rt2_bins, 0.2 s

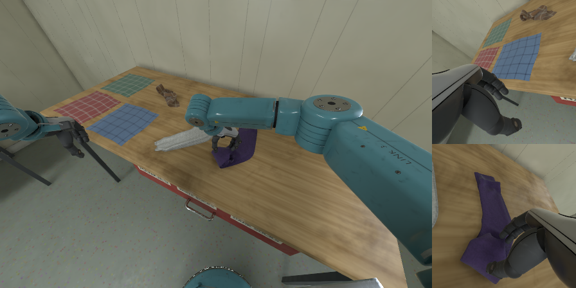R 547 -71 862, -3 9 -100, 30 -95 -10, 50, tips 15 15 125, 21 80 126, 4 80 126. L 516 380 952, 0 0 -100, -95 -30 1, 50, tips 15 -14 124, 21 -79 125, 4 -79 125. Base. Head -5 48. Camera 165 -7 1314, 67 -6 -74, -9 -100 0

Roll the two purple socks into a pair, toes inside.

0 127 130 122 119 126 128 99 128 126 128 128 130 128 128 130 128 128 128 128 128 128 128 122 128 128 128 128 128 128 128 128 128 128 128 128 128 128
